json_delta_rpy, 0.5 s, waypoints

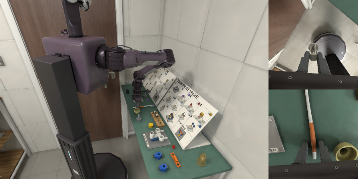R 382 -189 14, 0 0 -100, -79 -61 0, 26. L 386 142 175, 0 0 -100, -34 -94 0, 19. Base. Camera -456 -600 701, 77 41 -49, 46 -89 0

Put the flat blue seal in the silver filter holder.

{"right": {"position": {"x": 16.9, "y": 13.4, "z": 15.1}}, "left": {"grip": 0.00}}
